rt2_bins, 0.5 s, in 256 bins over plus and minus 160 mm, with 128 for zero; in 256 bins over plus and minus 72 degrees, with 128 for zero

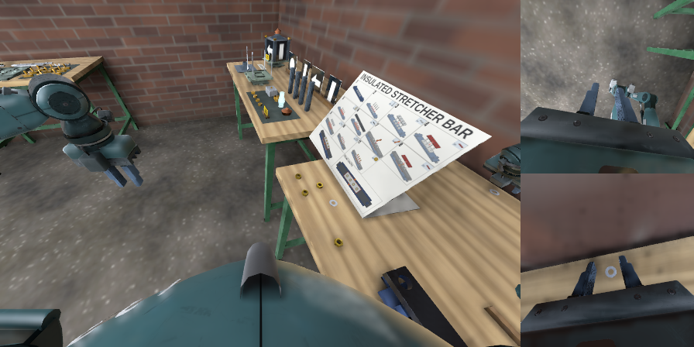R 466 -770 45, 19 -68 -71, -97 -26 0, 42. L 400 330 127, 1 0 -100, 5 -100 0, 30. Base. Head 0 46. Camera 110 0 454, 70 0 -72, 0 -100 0

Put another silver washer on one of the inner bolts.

0 126 128 103 128 128 128 158 128 128 128 128 128 128 185 128 128 128 128 128
